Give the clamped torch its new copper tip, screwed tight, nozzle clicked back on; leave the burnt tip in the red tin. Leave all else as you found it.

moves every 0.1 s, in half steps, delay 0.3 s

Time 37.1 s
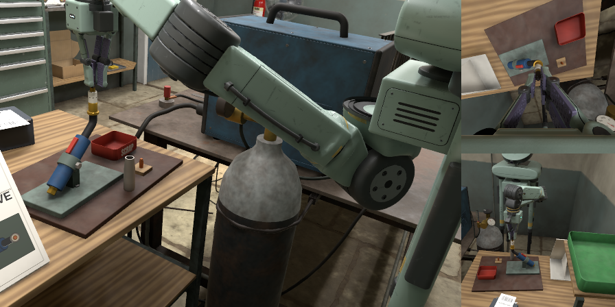C525 R434561460500600500557500582009e488526392

R500496506500380500500e499500507
R500496506500378500500
R497494506500380500500e497502508
R496494504500380500500
R496494504500378500500
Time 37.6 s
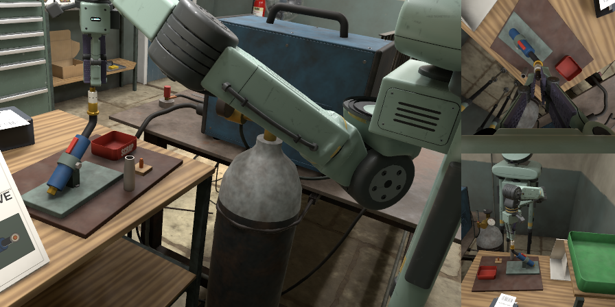C525 R434561462500600500456500590009e487526394

R496494501500378500500
R496494501500386500500e510486507
R497494500500424500500
hold
hold
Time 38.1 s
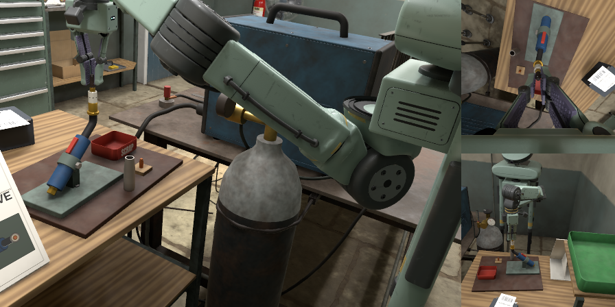C525 R432561463500600500400500506009e488524396

hold
R503498500500506500506
R503500500500518500500
R504502501500554500500
R504504499500592500500
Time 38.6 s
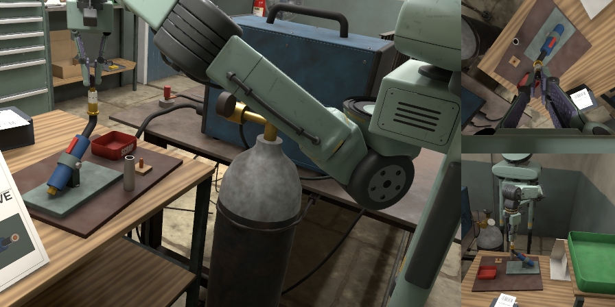C525 R432561463500600500404500472009e488523396

R506502497500612500500
R506500497500614500500
R506500497500614500500
R504500496500614500500
R503500494500614500500
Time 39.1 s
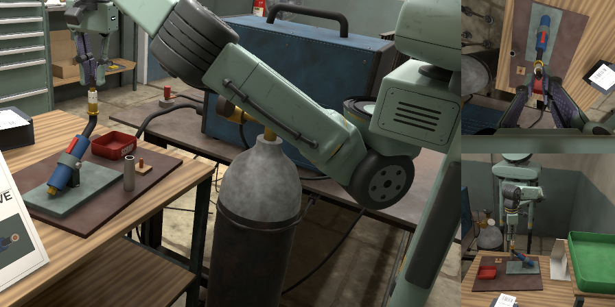C525 R433561463500600500404500529015e487526395

R503500494500614500500
R501502493500614500500
R500500492500616500500
R499500493500616500500
R497500494500616500500
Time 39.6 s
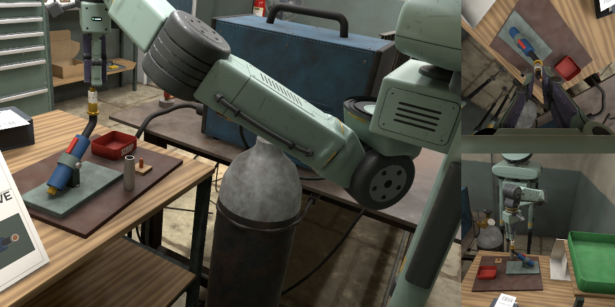C525 R434561462500600500484500599015e484532393

R497502497500614500500
R494500497500618500500
R494500497500618500500
R494500497500614500500e500500503
R493500499500614500500
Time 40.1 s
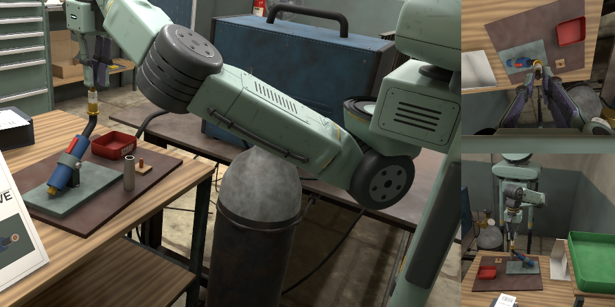C525 R434561460500600500568500573015e483535393

R494498500499616501500
R494500503500618500500
R494502503500614500500e501496504
R494500506500616500500e506488503
R496498504501616501500
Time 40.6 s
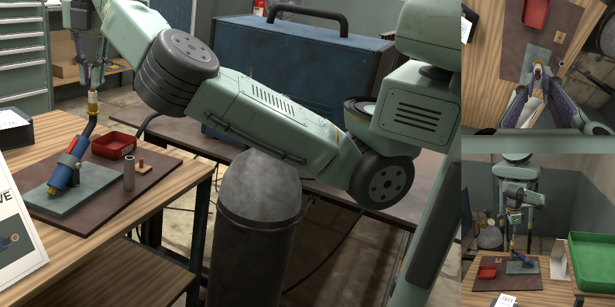C525 R432561460500600500598500478015e482537394

R497500506500614500500
R497502506500614500500
R500500506500616500500e501494504
R501500507500616500500
R503498506500616500500
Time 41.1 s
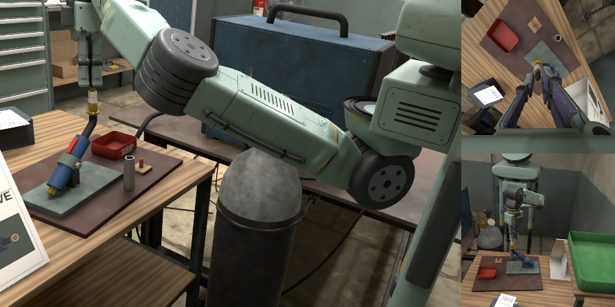C525 R431561461500600500532500405015e482537396

R503500506500606500500
R503500503500570500500
R501500501
hold
R500500500500500500500
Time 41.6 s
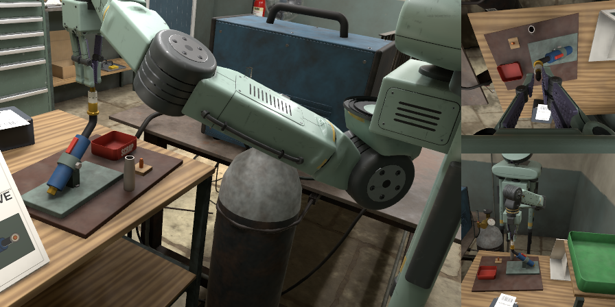C525 R431561462500600500437500422015e481538397

R500500500
R500500500500500500493
R500500500500494500500
R500500500500486500500
R499500499500472500500
R499500499500454500497
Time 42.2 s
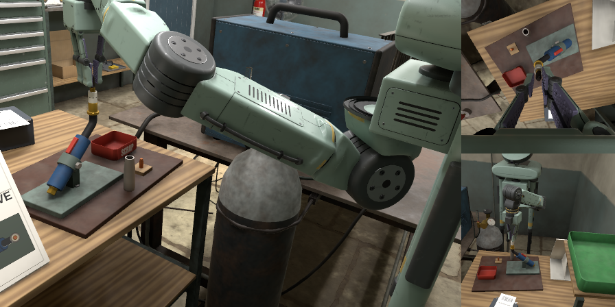C525 R432561462500600500428500431013e481538397

R499500496500426500500
R499498496500400500500
R500498494500388500500
R500498494500384500500e511480492
R501498493500384500500
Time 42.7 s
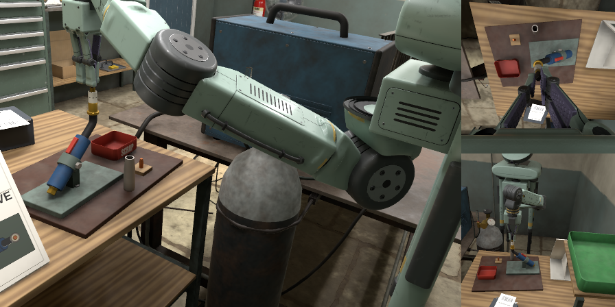C525 R431561462500600500463500407009e481537397

R503498494500384500500
R504498493500382500500
R506498494500384500500
R507498496499386499500
R507496496499382499500
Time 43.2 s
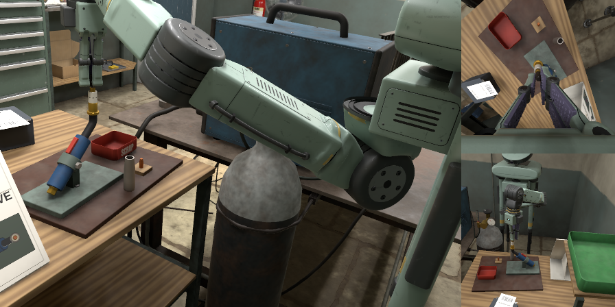C525 R431561460500600500561500421009e484533394

R507496499500386500500
R507496499500382500500
R508496500500384500500
R507496501499384499500e506492500
R508496503500384500500
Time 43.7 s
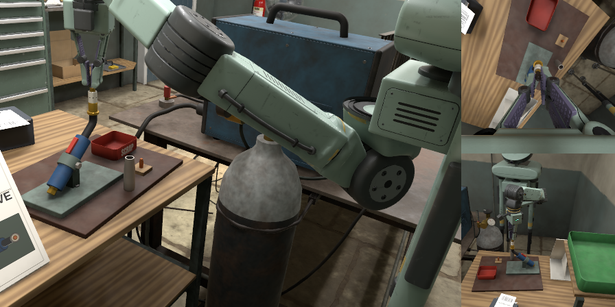C525 R433561460500600500599500511009e486528393

R507496504500382500500e497504500
R507496504501386499500e497504500
R504496504501384499500e499500504
R503494506500384500500e499500507
R503494506500384500500
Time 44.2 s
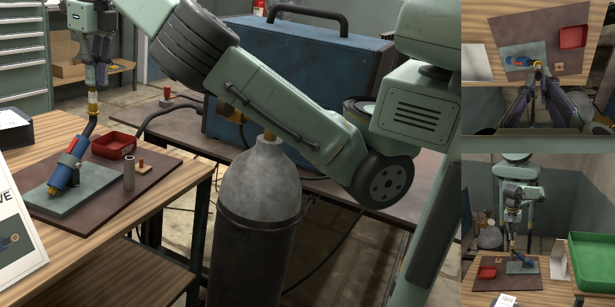C525 R434561461499600500541500591009e488526392

R501494507501384499500e496502510
R500494506501386499500
R497496506500384500500e501496510
R499498504500394500500e494504508
R497500503500428500500
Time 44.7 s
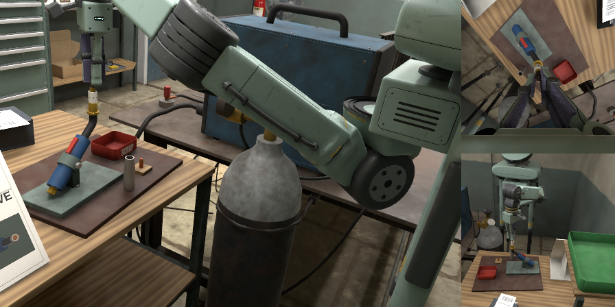C525 R434560462500600500443500582009e487526394

hold
hold
hold
R500486500500502500500
R500474503500504500500
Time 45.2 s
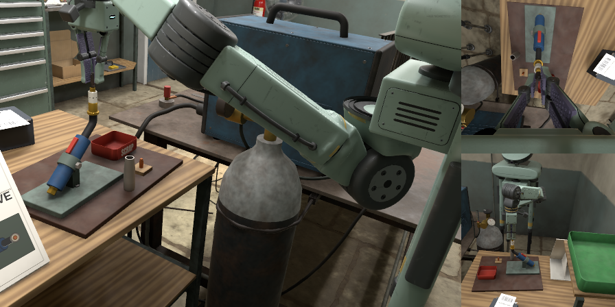C525 R433560463499600500406499534009e487526395

R501478510501510501500
R503496520501516504500
R500516531503528506500
R503532540503540508500
R503550548503558514500
R503562554504574518500
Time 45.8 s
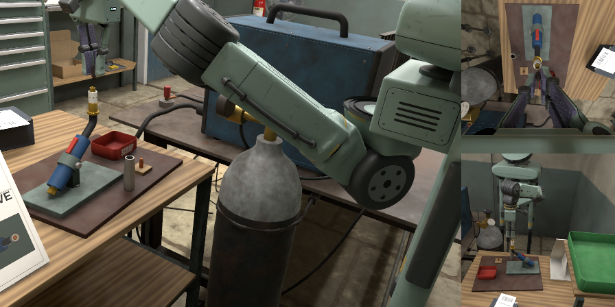C525 R433557465498600501408498540009e487525397

R503568554503586523500e479544484
R503568554500592525500
R503566551497594528500
R503568551494594531500
R501574552492594534500
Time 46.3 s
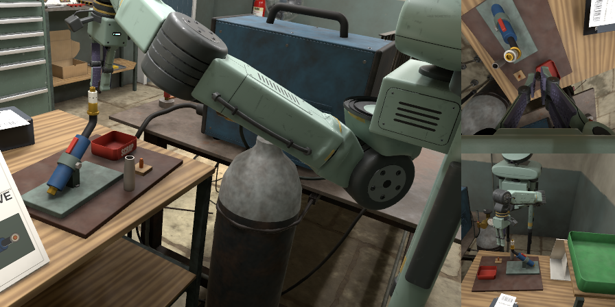C525 R434570477487599507444487582009e483532396

R503576554490590535500
R504574549490578530500
R504566541490560524500
R503556528494540517500
R501542516496522510500
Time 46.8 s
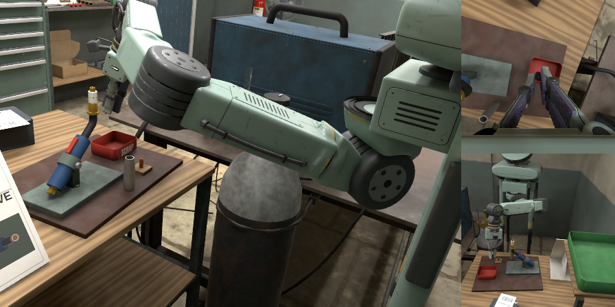C525 R435590492469593520533491594009e479545394

R499522504499510504500
hold
hold
hold
R500520500
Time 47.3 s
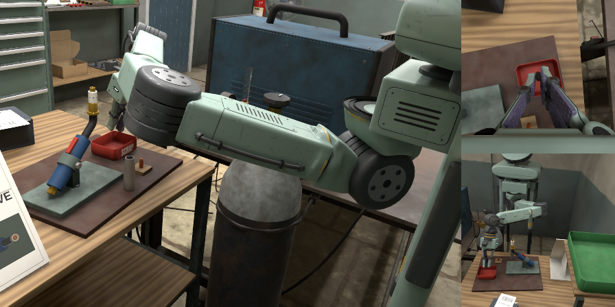C525 R435601497465591524557500582009e477549394

R500542500
R500552500
R500544500
R501536499
R503524500500500500510
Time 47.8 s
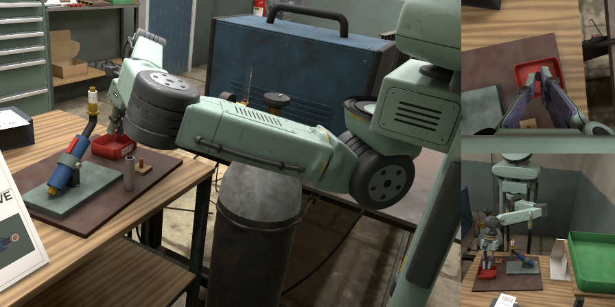C525 R435605497465591524557500582009e477551394

R500514500
hold
R500500500
hold
R500500500
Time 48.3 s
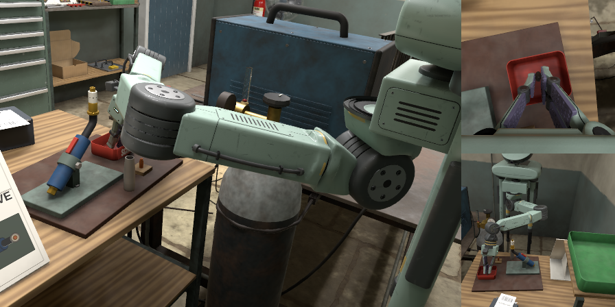C525 R435613497465591524557500582016e476555394

hold
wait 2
R501476499
R503452497
R504440496
R508446494499498499507
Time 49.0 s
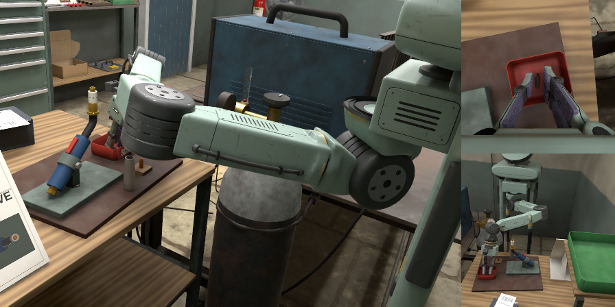C525 R435613497465591524557500582019e476555394

R520462483497496492500
R531476469494492486500
R542490455489488477500
R551498446486484472500
R554506443483482469500
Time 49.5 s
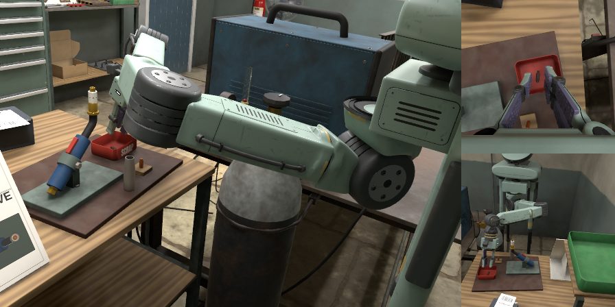C525 R437601495467591523556499583026e478549393

R554510443482482467500
R549514448483484472500
R545518452484486476500
R534522463489490483500
R521522479494494489500
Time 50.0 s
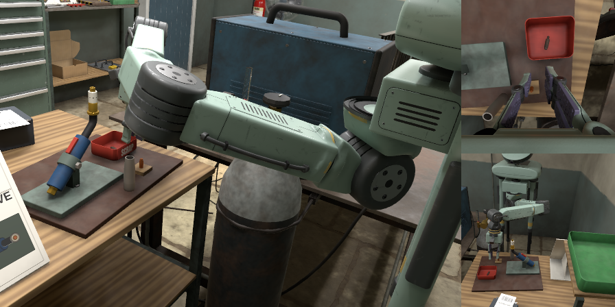C525 R450600482487599509544498590026e479546389

R508516492497498494500
R503506497
hold
hold
R500514500
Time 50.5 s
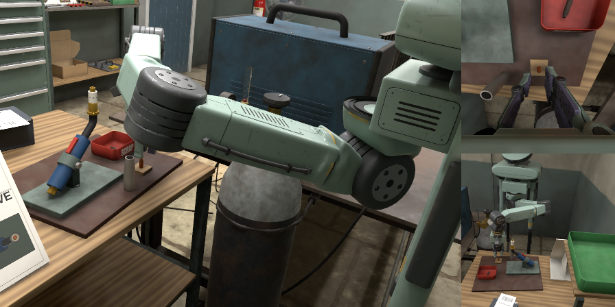C525 R457605474500600501537499593026e480547386

R501528501500500500490
R501534501
R501530501e494522500
R501524501
R501518501
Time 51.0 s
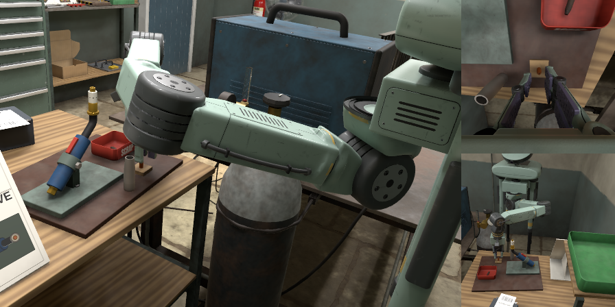C525 R458609475500600500537500593023e479549387

R500510500
hold
hold
R500500500500500500492
hold
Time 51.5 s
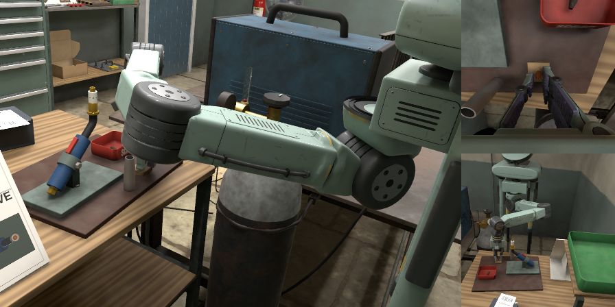C525 R458613475500600500537500593016e478552387

hold
hold
R500500500500500500497
hold
R500498500
R500486500500498500500
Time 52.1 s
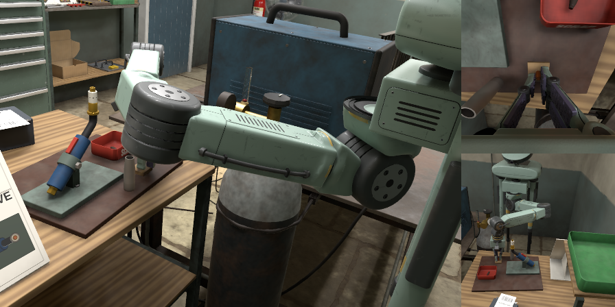C525 R458613475500600500537500593009e478552387

R499470499500496500500
R499450499500486500500
R496436499500474500500
R492422497500458500500
R487412493499444499500
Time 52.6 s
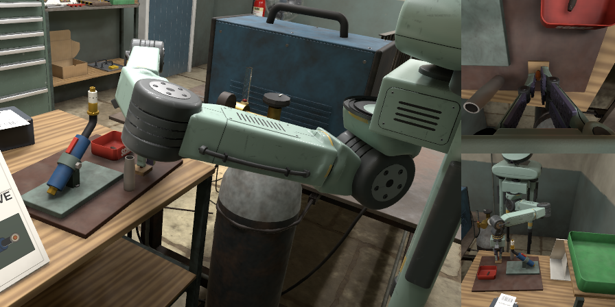C525 R458611475500600500536500593009e479551387

R479402487499430499500
R472398486500420500500
R465400484500414500500e520452511
R459404482500412500500e510472516
R453410479500414500500e510470521
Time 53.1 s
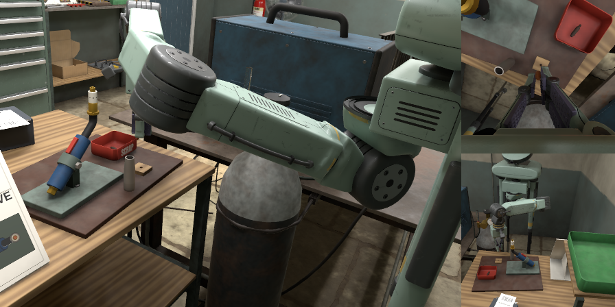C525 R455590473500600500495500600009e482539388

R449414475499420501500e516462524
R449424475499432501500
R453438476500448500500
R458456480500462500500
R465472484500474500500
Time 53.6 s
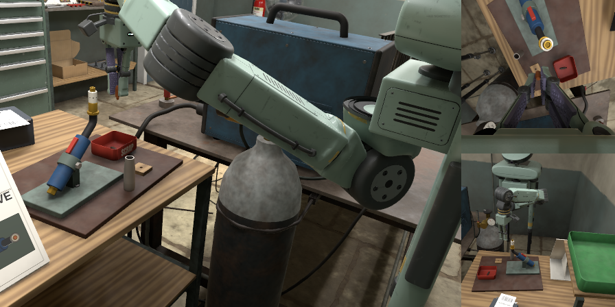C525 R443563467500600500423500564009e487526393

R477494489499486501500
R484506493499492501500
R493508496
R497504500500498500500
R500502500
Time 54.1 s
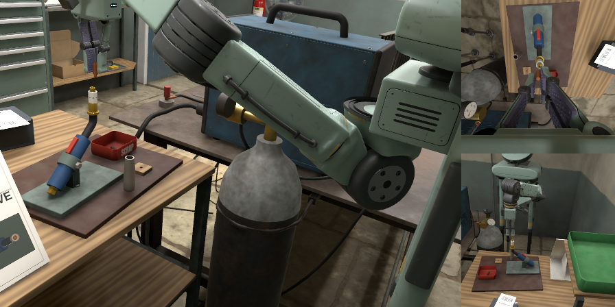C525 R434555463500600500409500542009e488524397

hold
hold
R500508500
R499514501
R499520501
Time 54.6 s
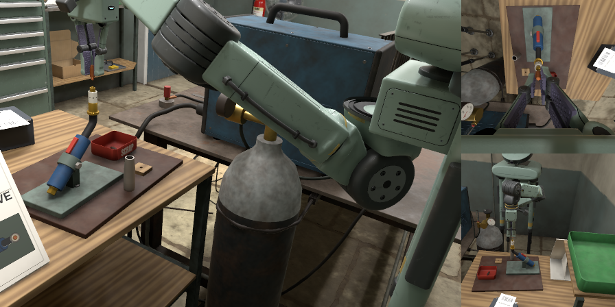C525 R433556463500600500408500540009e488525397

R500518500
R501516499
R500510500
R500506500
R500502500
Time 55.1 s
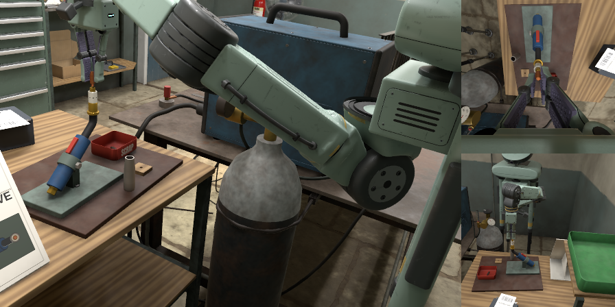C525 R433560463500600500408500540009e487526396

hold
hold
R501502499500520500500
R503502497500544500500
R504502496500574500500
R504502496500598500500
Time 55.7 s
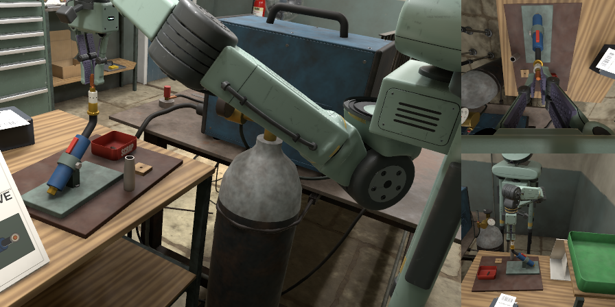C525 R433561463500600500408500540009e487526395

R504502493500612500500
R501502493500616500500
R501502493500618500500
R499502493500616500500
R499502493500614500500
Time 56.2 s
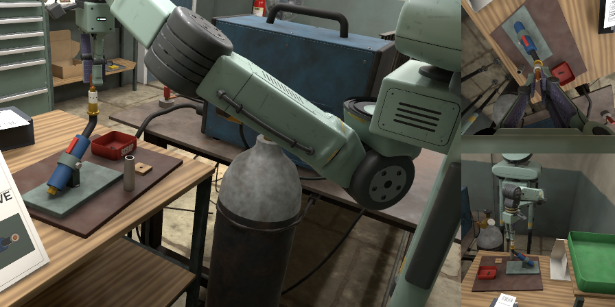C525 R434561462500600500454500589009e485529394

R497502494500616500500
R496502496500616500500
R496502496500614500500
R494502497500614500500
R493502499500614500500e497504503
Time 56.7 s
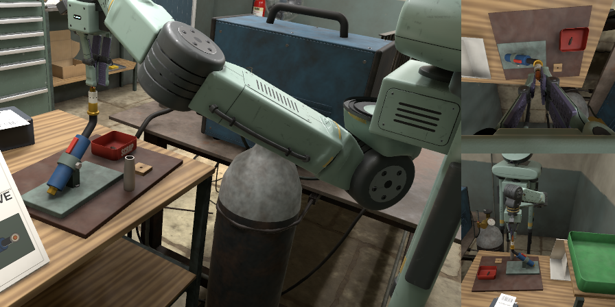C525 R434561460500600500553500585009e483534393

R494502500500618500500e500496503
R493502501499616501500
R494502503500616500500
R496502504500616500500
R496502504500614500500e503492503
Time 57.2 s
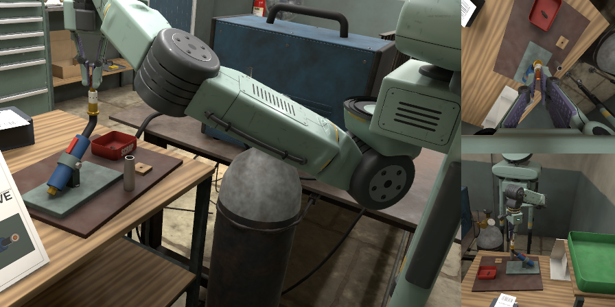C525 R432561459500600500600500499009e482536393

R497502506500614500500
R499502507500618500500
R500502506500610500500
R501502504500586500500
R503502503500558500500
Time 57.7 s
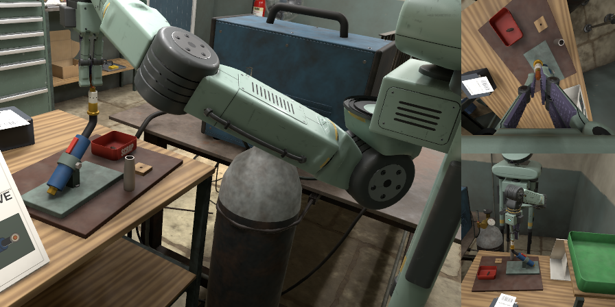C525 R431561460500600500541500409009e482537396

R503502503500542500500
R503502503500538500500e503494500
R501502501500538500500e507484499
R501502501500542500500
R503502503499568499500
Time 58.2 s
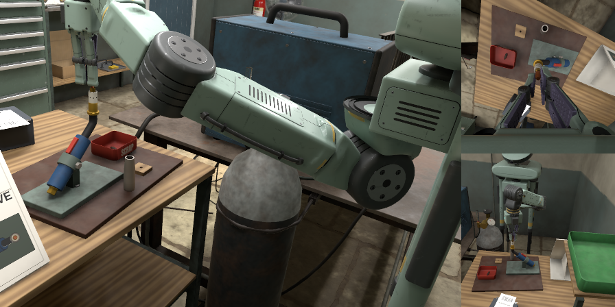C525 R431561461500600500484500401009e481538396

R504502504499588499500
R504502501500566500500
R503502500
hold
R501502499499500499500
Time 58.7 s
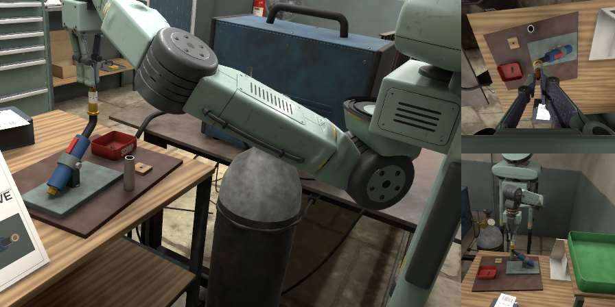C525 R431561462500600500437500423009e481537397

hold
hold
R501500499500492500506
R501500499500480500500
R500500497500444500500
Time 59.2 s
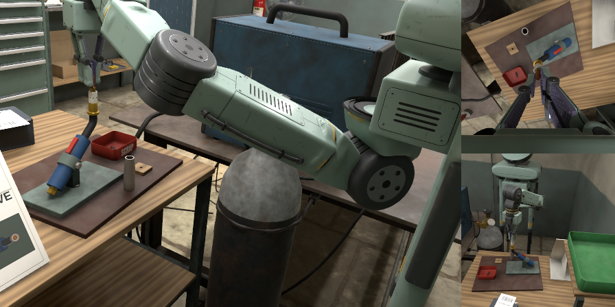C525 R431561463500600500427500432009e481537397

R499500496500410500500
R497500494500390500500
R497500494500386500500
R499500493500384500500
R501498493500384500500
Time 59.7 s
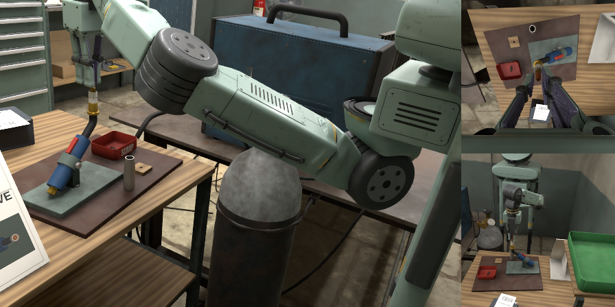C525 R431561462500600500456500410015e482536396

R503498494500384500500
R504500496501386499500
R504500496500384500500
R506500494500382500500
R506500497500384500500e514474492
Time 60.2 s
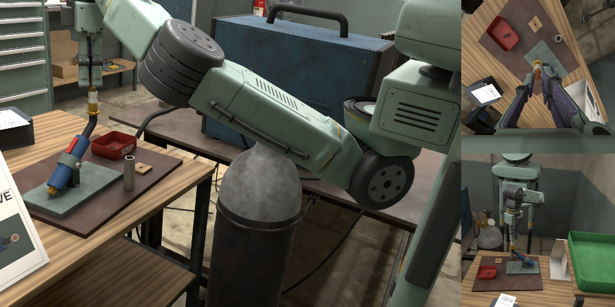C525 R431561460500600500554500416015e484533395

R506500500500386500500
R507500501500386500500
R507500501500386500500e504496496
R506500503501384501500
R504500504501384501500e503496500
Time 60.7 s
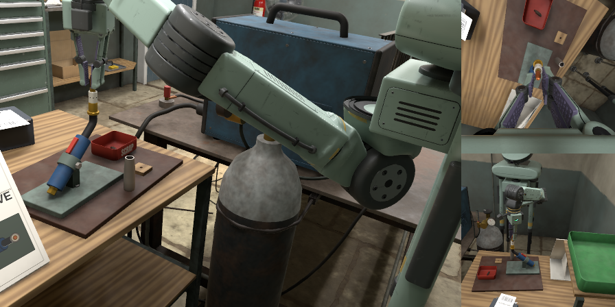C525 R432561460500600500600500503015e487527393

R504498504500384500500e499502501
R503500506500384500500
R500500506500386500500e496506504
R500500506500384500500
R499500507501382499500e499500507
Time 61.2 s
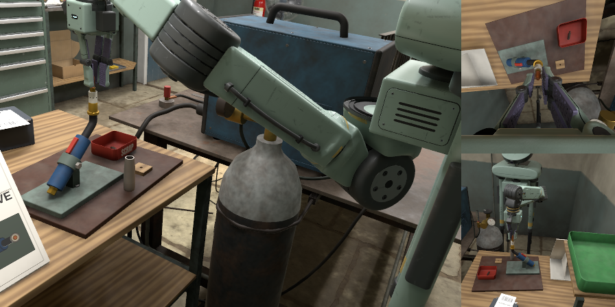C525 R434561460500600500550500587015e488526392

R499500507500386500500e496504507
R497500506500388500500
R496500504500386500500e499502507
R494500503500386500500e497502506
R494502503500384500500
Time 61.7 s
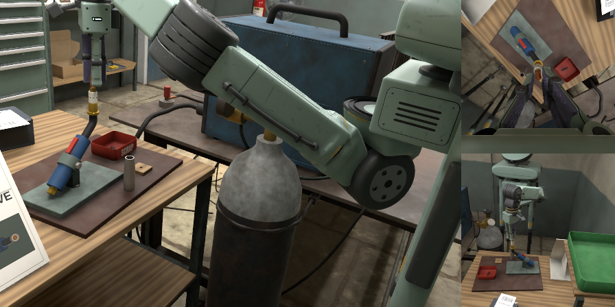C525 R434561462500600500451500587015e487526394

R494500503500386500500
R494498500500392500500
R496500499500432500500
R497500500500472500500
hold
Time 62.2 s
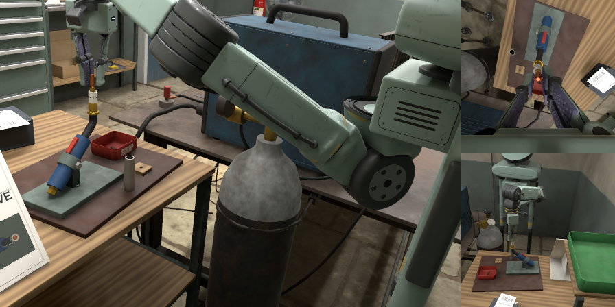C525 R432561463500600500400500494015e488524396

R501500501500500500500
hold
hold
R501500499500506500493
R501500499500514500500
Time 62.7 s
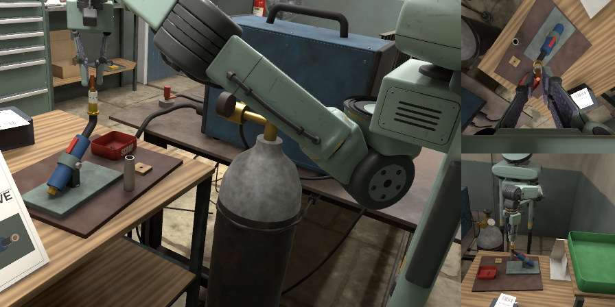C525 R432561463500600500404500473015e488523396

R503500500500528500500
R503500500500546500500
R506500500500576500497
R507500499500602500500
R507500499500618500497
